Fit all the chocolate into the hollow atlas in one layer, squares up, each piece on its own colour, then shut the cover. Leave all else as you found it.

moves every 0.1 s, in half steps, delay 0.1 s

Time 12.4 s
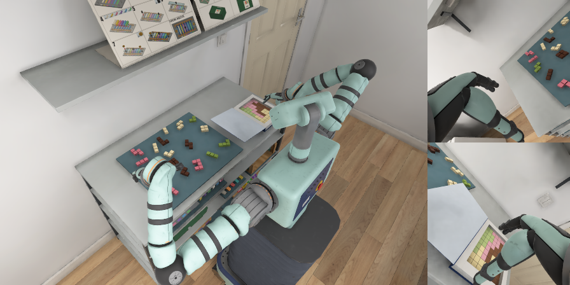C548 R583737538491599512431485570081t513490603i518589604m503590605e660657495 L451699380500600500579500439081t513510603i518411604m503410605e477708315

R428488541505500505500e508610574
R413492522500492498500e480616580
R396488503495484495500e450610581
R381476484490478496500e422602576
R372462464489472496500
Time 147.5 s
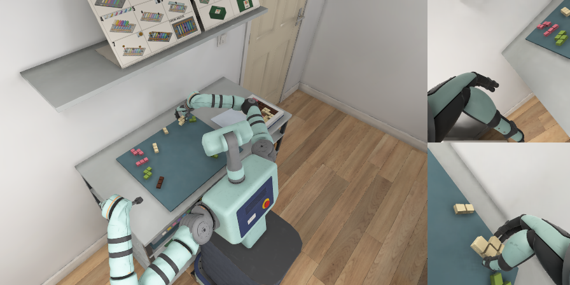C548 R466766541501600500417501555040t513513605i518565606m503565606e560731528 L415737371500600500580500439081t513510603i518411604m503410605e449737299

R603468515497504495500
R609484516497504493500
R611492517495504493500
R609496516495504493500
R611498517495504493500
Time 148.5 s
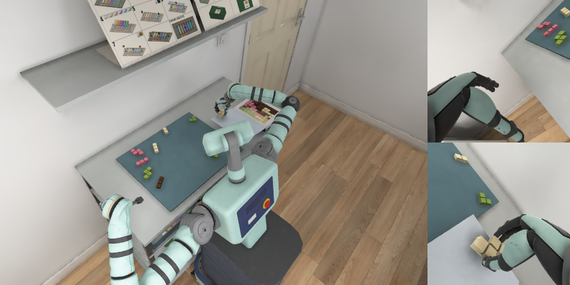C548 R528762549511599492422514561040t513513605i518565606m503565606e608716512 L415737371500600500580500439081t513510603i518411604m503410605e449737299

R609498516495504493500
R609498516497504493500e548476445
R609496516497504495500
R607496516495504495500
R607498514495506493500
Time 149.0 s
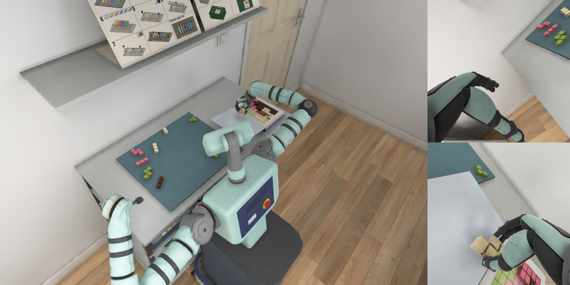C548 R555762553514598488425519563040t513513605i518565606m503565606e622709496 L415737371500600500580500439081t513510603i518411604m503410605e449737299

R609502514495506493500
R607506516497504493500
R599512515497502493500e518504477
R587520513497504495500
R558526508
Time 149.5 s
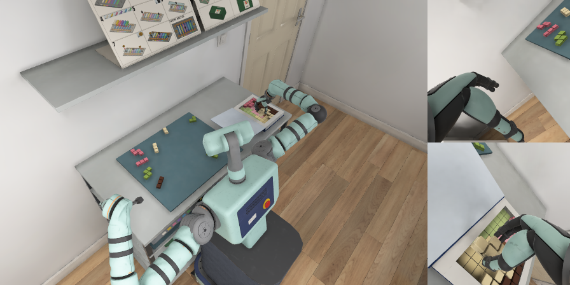C548 R583766557518597483428524565040t513513605i518565606m503565606e627708487 L415737371500600500580500439081t513510603i518411604m503410605e449736299

R530528503499502496500
R512518500
hold
hold
hold
hold
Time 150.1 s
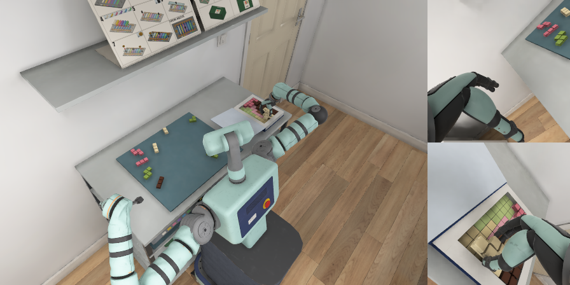C548 R587770557520596483429526566040t513513605i518565606m503565606e628709487 L415737371500600500580500439081t513510603i518411604m503410605e449737299

hold
R498496498
hold
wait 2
R500506500502498502500
R500514500
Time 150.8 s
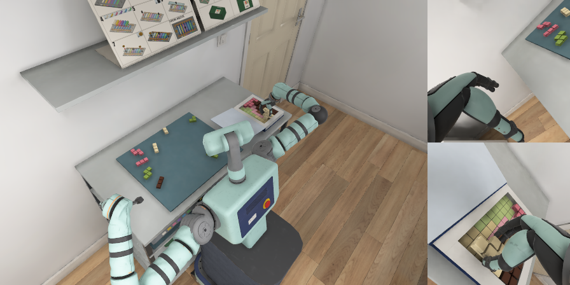C548 R587770557520597483429526566040t513513605i518565606m503565606e628709487 L415737371500600500580500439081t513510603i518411604m503410605e449736299

R500516498
R500516498
R500514498
R502510498
R504504501
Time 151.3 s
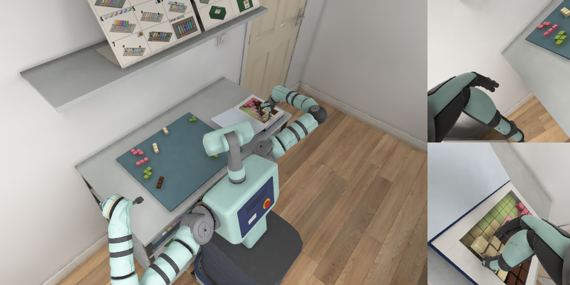C548 R587776557519597483429525565040t513513605i518565606m503565606e627709487 L415737371500600500580500439081t513510603i518411604m503410605e449737299

R506500501
R508498501
R508498501
hold
hold
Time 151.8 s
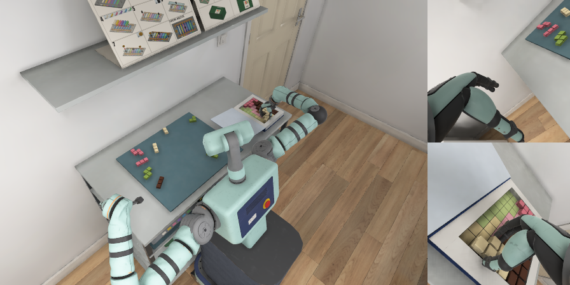C548 R588776558519597483428525565040t513513605i518565606m503565606e627709488 L415737371500600500580500439081t513510603i518411604m503410605e449737299

hold
Rt501502500i500498500
Rt500501500i500501500m500500501
Rt500499500m500501500
Rt500498500i500502500m500502500
Rt500498500i500502500m500503499
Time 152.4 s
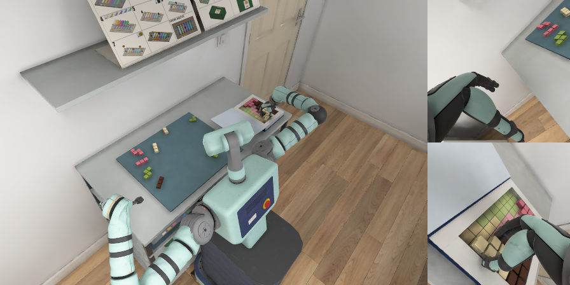C548 R588776558519597483428525565043t513511605i518567606m503567606e627709488 L415737371500600500580500439081t513510603i518411604m503410605e449737299

Rm500502500
R500490498
R500478500
R500476500m500500499
R500486500t500501500
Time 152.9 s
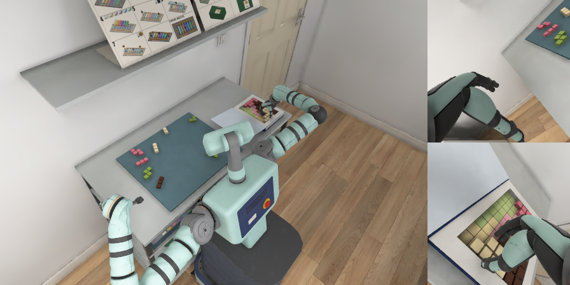C548 R588773558519597483429525565045t513510605i518568606m503568605e627709487 L415737371500600500580500439081t513510603i518411604m503410605e449736299

hold
hold
R497474495500498500500
R488450490m500499500
R458450475502496502500
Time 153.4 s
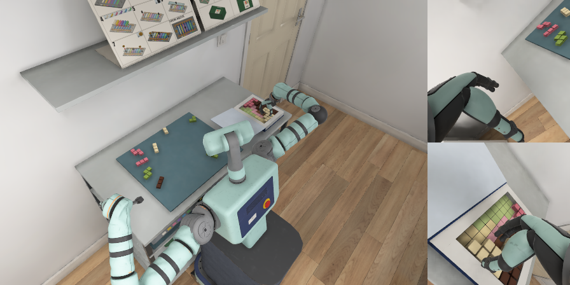C548 R587768558519597484428525565045t513511605i518568606m503568605e627708486 L415737371500600500580500439081t513510603i518411604m503410605e449736299

R430464458502492502500i499499500m501500500
R416476447501492504500m501500500e498498500
R410486444501492504500e497502506
R410492444501490504500m500499500
R410496442501490504500i500499500m499500500
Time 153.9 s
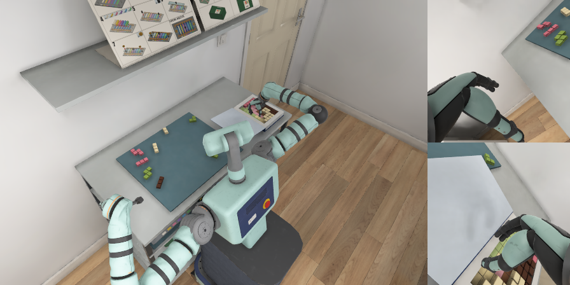C548 R563762545518598487422522559044t513511605i517567606m504568605e626707487 L415737371500600500580500439081t513510603i518411604m503410605e449737299

R411498438501490504500t500501500i501500500m500499500
R411498438501490506500m499500500
R413498439501492506500m500499500
R413498437501492506500i500499500m500500501
R416498435501490506500m500499500
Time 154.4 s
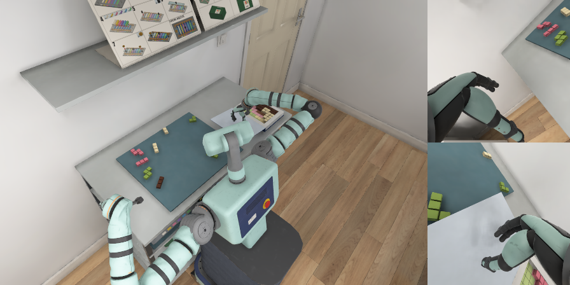C548 R536762527515598491416518552043t513512605i518566606m503567606e620707496 L415737371500600500580500440081t513510603i518411604m503410605e449737299

R416498435501490504500
R416498433501490504500
R416498433501490506500t500501500
R418498433501490506500e416546575
R420498432501490506500e402540567
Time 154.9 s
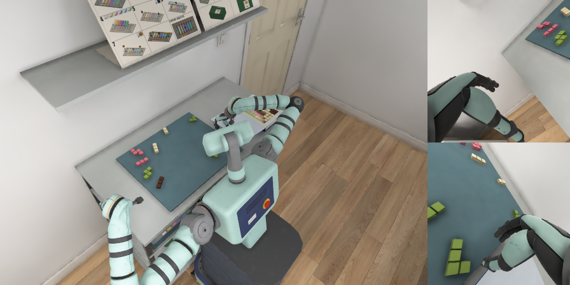C548 R515762511513599494412514545042t513512605i518566606m503566605e603718516 L415737371500600500580500439081t513510603i518411604m503410605e449737299

R421496428501490504500e388540560
R423498426501490504500i500499500e380532549
R423498426501490506500t500501500m500499500
R423498426501492506500
R425496427501492504500
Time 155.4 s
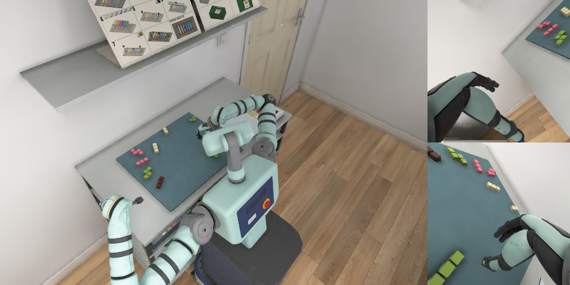C548 R490762489509600497407510536040t513513605i518565606m503565605e570725528 L415737371500600500580500440081t513510603i518411604m503410605e449737299

R428496425499490504500
R430498423499490506500
R430498423501490506500
R430498423501490506500
R432498424499490506500e403510459
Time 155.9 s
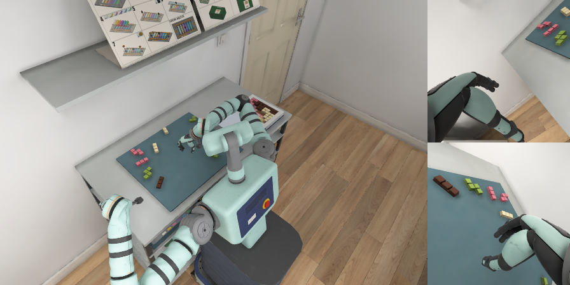C548 R471762470506600499404506528040t513513605i518565606m503565605e538724522 L415737371500600500580500440081t513510603i518411604m503410605e449737299

R432498422499490506500e407514452
R434500420499490506500e414512447
R436502420499490506500e421512442
R436506422501492506500e427516439
R441514427499492506500
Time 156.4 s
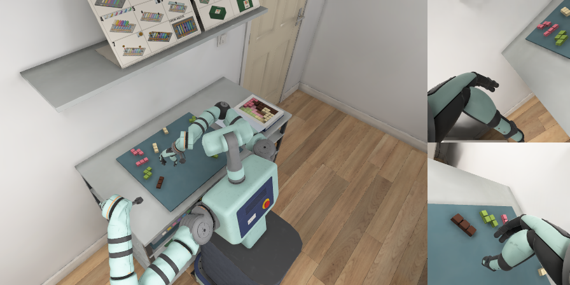C548 R451763448503600500402502520040t513513605i518565606m503565605e514726506 L415737371500600500580500440081t513510603i518411604m503410605e449737299

R450522437499492506500
R469530458
R487532482
R497518495498498502500
R502504500
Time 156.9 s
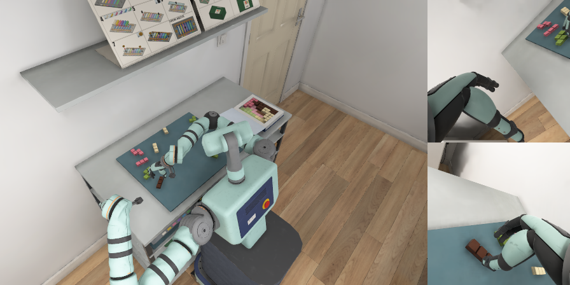C548 R443771438500600500401500515040t513513605i518565606m503565605e506732498 L415737371500600500580500439081t513510603i518411604m503410605e449736299

hold
hold
hold
hold
R504498503
hold
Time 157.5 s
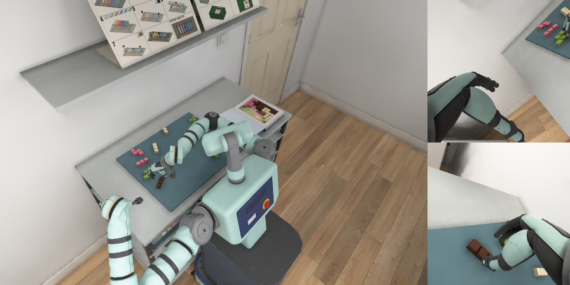C548 R443771438500600500401500515040t513513605i518565606m503565605e506732498 L415737371500600500580500439081t513510603i518411604m503410605e449736299

R504496503
hold
hold
R504516499t499503500i500496500m500497500
R505534497t499505500i500494500m500495500
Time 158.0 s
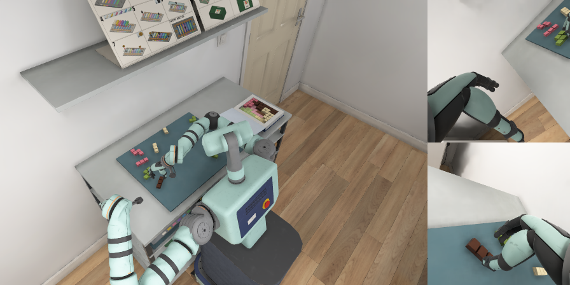C548 R443772438500600500401500515038t513514605i518564606m503565605e506733498 L415737371500600500580500439081t513510603i518411604m503410605e449736299

R504534499t500505500i500494500
R504524499t500505500m500496500
R504516499t500504499i500496499m500499500
R502508500t500502500i499500500m500498500
R502502500i500501500
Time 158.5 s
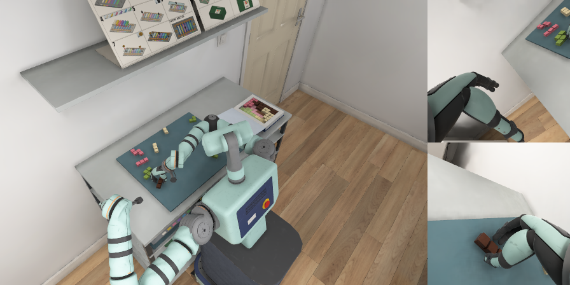C548 R443779438500600500401500515026t513520604i518557605m503560605e506738498 L415737371500600500580500439081t513510603i518411604m503410605e449736299

hold
hold
Rt500503500i500497500m500498500
Rt500505500i500495500m500495500
Rt500505500i500495500
Rt500505500i500494500m500495500
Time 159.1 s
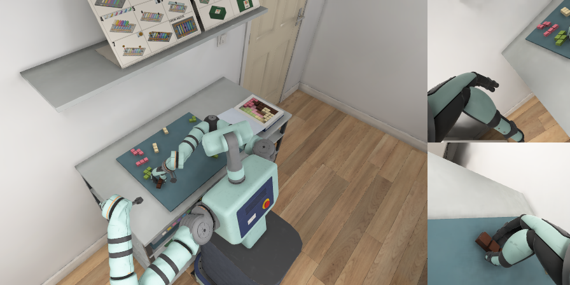C548 R443780438500600500401500515020t513523605i518555606m503556605e506738498 L415737371500600500580500439081t513510603i518411604m503410605e449736299

Rt500502500i500498500m501500500
Rt500506498i500497498m500499499
Ri500497498
Rt500507498i499495499m500497499
hold
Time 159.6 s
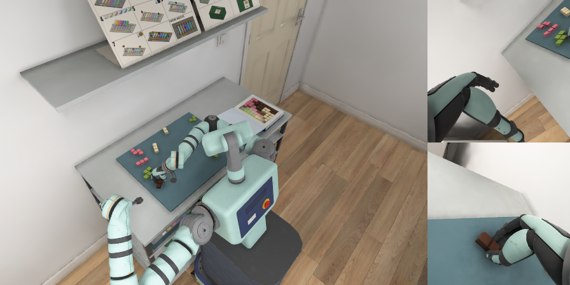C548 R443780438500600500401500515018t513524604i518554605m503555605e506738498 L415737371500600500580500439081t513510603i518411604m503410605e449736299

hold
hold
R504470501
R507444507500504500500
R517434531500512500500
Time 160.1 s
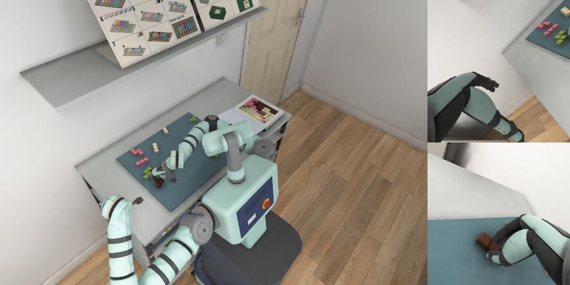C548 R443774439500600500401500517017t512524604i517554606m504554605e506734499 L415737371500600500580500439081t513510603i518411604m503410605e449736299

R527432557500518500500
R538446577502524500500
R546466589500530500500e553470547
R549482593500534500500e560480551
R551490596500534500500e563478545
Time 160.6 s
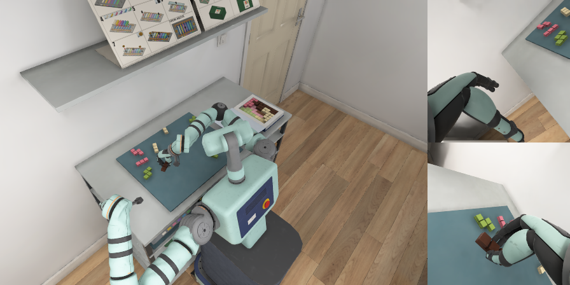C548 R452763457499600500407500537017t512524604i517554606m504554605e520723511 L415737371500600500580500439081t513510603i518411604m503410605e449736299

R555494594500534498500e568482544
R557496593500534498500e570486540
R560498591502534498500e571486534
R562498590502536498500e572490530
R564498588500536498500e579488527
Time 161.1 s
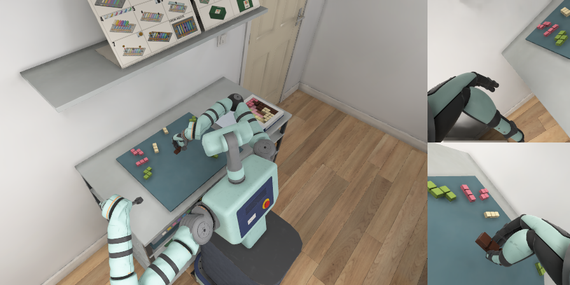C548 R469762485499600500426500567017t512524604i517554606m504554605e541718521 L415737371500600500580500439081t513510603i518411604m503410605e449737299

R564500588500536498500e579492524
R567498586500536500500
R569498585500536500500
R573498581502534498500
R575498582502534498500
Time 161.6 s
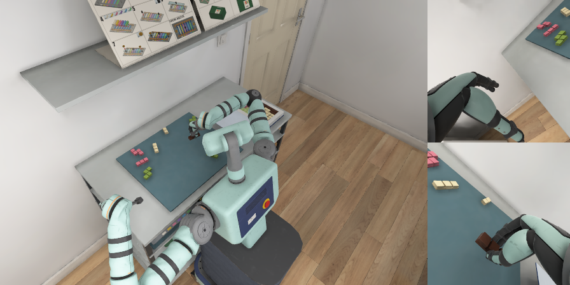C548 R488762508499600500452500588017t512524604i517554606m504554605e564716525 L415737371500600500580500439081t513510603i518411604m503410605e449737299

R576500580500536498500
R578500576500536498500
R581498574500536498500
R581498573500536500500
R583498571500536500500
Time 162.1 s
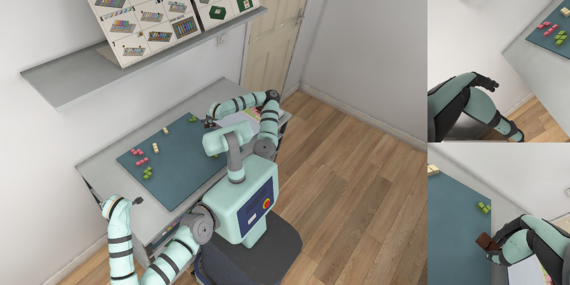C548 R509762528499600499484500599017t512524604i517554606m504554605e587716523 L415737371500600500580500439081t513510603i518411604m503410605e449737299

R584498567502536498500
R586498565502534498500
R587498563500534498500
R589496560500536498500
R590498558500534498500
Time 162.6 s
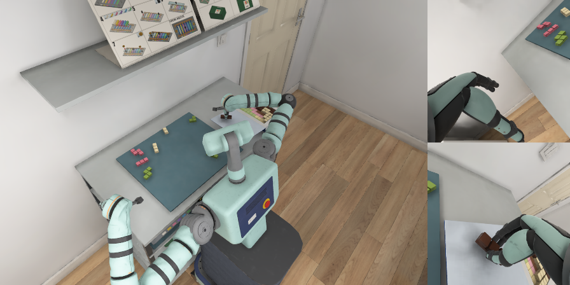C548 R533762546500600500517500599017t512524604i517554606m504554605e604716515 L415737371500600500580500439081t513510603i518411604m503410605e449737299

R592498556502534500500t502506499i500495499
R593498552502534500500
R593498550500534498500
R593498548500534498500
R596502547502532500500
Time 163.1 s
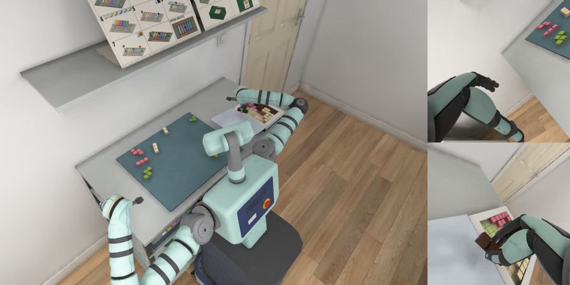C548 R556762559500600499545501589018t514524605i518553606m504554605e615715506 L415737371500600500580500439081t513510603i518411604m503410605e449737299

R594508544502532500500
R589516539500530498500e514504488
R578526531500524498500e512508492
R549532520500516498500t500507499m500498500
R525532508502508498500
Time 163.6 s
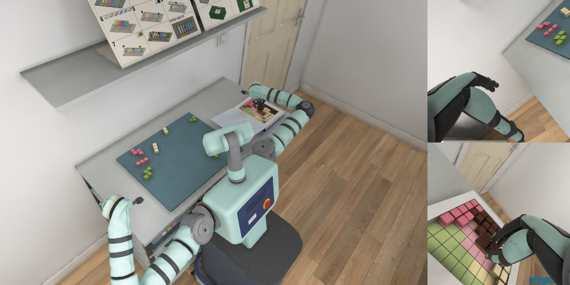C548 R580769570500600499568501573018t514524605i518554606m504554605e619716502 L415737371500600500580500439081t513510603i518411604m503410605e449737299

R510518502
hold
hold
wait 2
R498498498
R497498495
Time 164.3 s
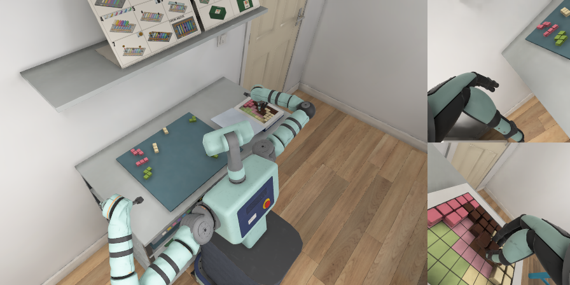C548 R581771571500600500569499573017t513524605i518554606m504554606e619716502 L415737371500600500580500439081t513510603i518411604m503410605e449737299

hold
hold
hold
R504504501499502504500
R504512501
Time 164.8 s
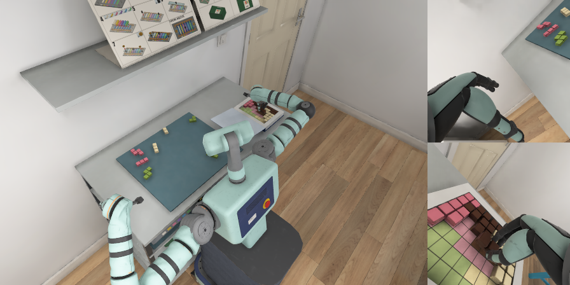C548 R581772571499600500569501572017t513524605i518554606m504554606e619716502 L415737371500600500580500439081t513510603i518411604m503410605e449737299

R504512499502500502500
R502508498t499507498
R504502499
R508498499
R510498500
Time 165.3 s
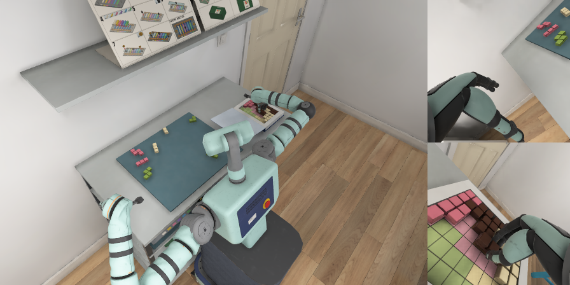C548 R582774571498600501569501572017t512524605i518553606m503554606e620716502 L415737371500600500580500439081t513510603i518411604m503410605e449737299

R508498499
R506498499
hold
hold
Rt501505499i500497499m500498499
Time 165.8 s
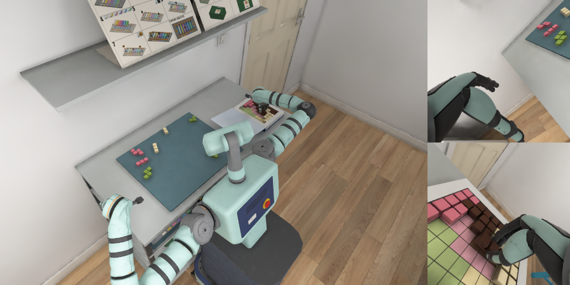C548 R583775571498600501569501572018t512524605i518553606m503554606e620715501 L415737371500600500580500439081t513510603i518411604m503410605e449737299

Rt500502500i500499500m500499500
Rt500499500i500501500m500501500
Rt500499500i500501500m500502500
Rt500498500i500502500m500502500
Rt500498500i500503500m500503500
Rt500498500
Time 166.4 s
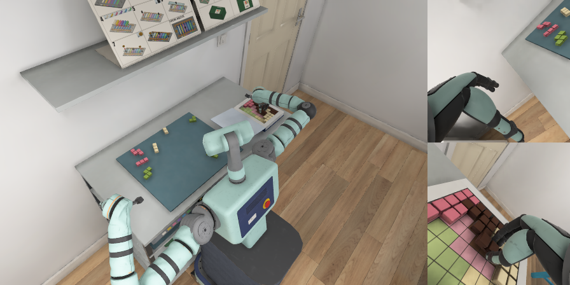C548 R583775571498600501569501572023t512521605i518556606m503556606e620715501 L415737371500600500580500439081t513510603i518411604m503410605e449737299

Rm500502500
hold
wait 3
R496470497i500501500
R487444492500498500500t500498500i500502500m500502500
R460444475500490500500t500497500i500504500
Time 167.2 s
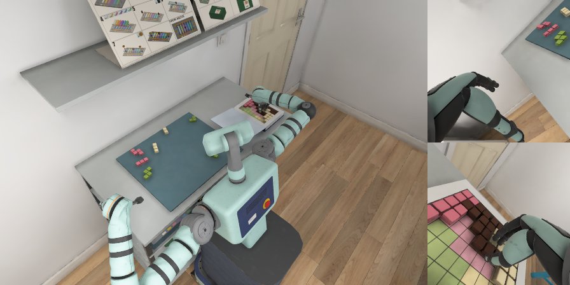C548 R582771571498600501569501572026t512520605i518558606m503558606e621715501 L415737371500600500580500439081t513510603i518411604m503410605e449737299

R428456459500484500500t501499499i500501499m500500499
R411470452498482500500t501496499i500504499m500504499
R405484449498480500500t501500500i500500499m500501500
R401492449500478500500t500495500i500506500m500506500
R401496449500478500500t500497500i500503500m500503500
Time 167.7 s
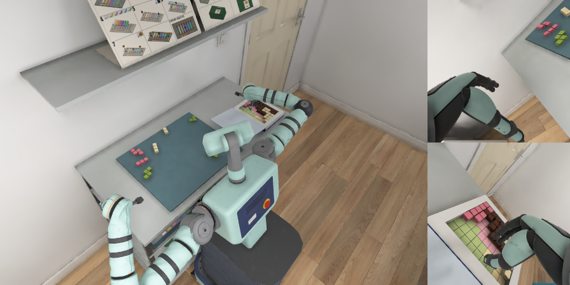C548 R560762560499600500556500583032t513517605i518561605m503562605e614715507 L415737371500600500580500439081t513510603i518411604m503410605e449737299

R403498447498480502500t500492500i500508500m500508500
R403498447498480502500t500498500i500502500m500502500
R403496449500478500500t500494500i500506500m500506500e430504543
R403496449500478500500t500498500i500502500m500502500e420500539
R403496447500480502500t500493500i500507500m500507500
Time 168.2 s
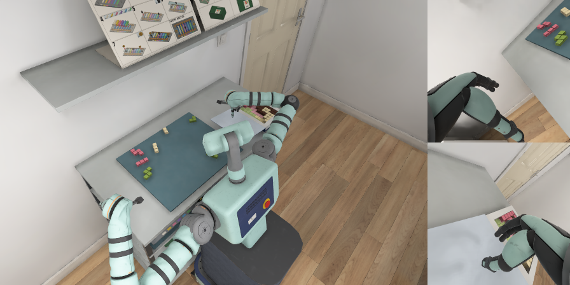C548 R533762546499600500538500592047t512510605i518569605m503569605e597716519 L415737371500600500580500439081t513510603i518411604m503410605e449736299

R403498447498480502500t500498500i500501500m500501500
R403498449498478500500t500493500i500506500m500506500
R403498449500478500500t500497500i500502500m500502500
R405498448500480502500t500492500i500507500m500507500
R405498448500480502500t500497500i500503500m500503500
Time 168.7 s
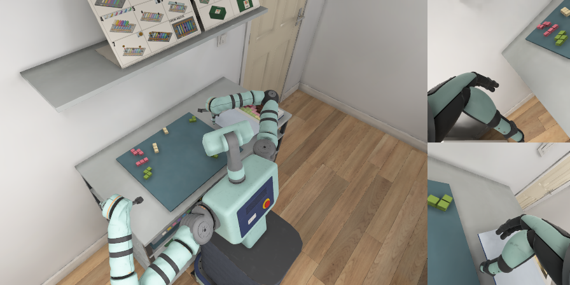C548 R502762531500600499517501599061t512503605i518576605m503576605e571716525 L415737371500600500580500440081t513510603i518411604m503410605e449737299

R405496448500478502500t500493500i500507500m500507500
R405496449500478502500t500497500i500503500m500503500
R405498449500480502500t500493500i500507500m500508500
R405498449500480500500t501494499i500506500
R405498449500478500500
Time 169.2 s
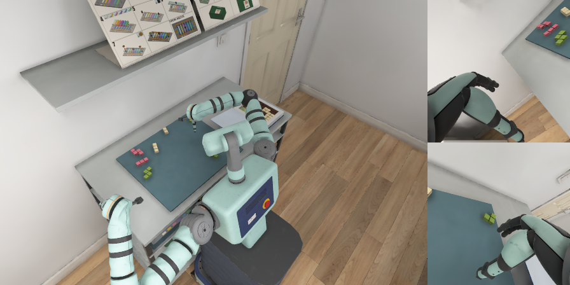C548 R477762518500600499499501600077t512495604i518585605m503584606e544716522 L415737371500600500580500440081t513510603i518411604m503410605e449737299

R405498451500478502500t500498500
R405498451499480504500e417530466
R405498449500478502500e418536460
R405502451500478502500e419538452
R406504454502480502500e422538444
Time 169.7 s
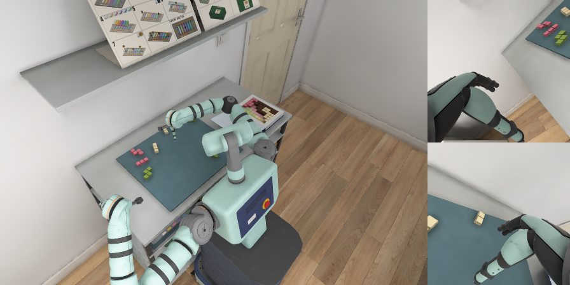C548 R446762503501600499477501597081t513491604i518585605m503587605e520723511 L415737371500600500580500440081t513510603i518411604m503410605e449737299

R414514455502480502500
R425524461500482502500
R449530475499488504500
R475532490
R494520499500498502500
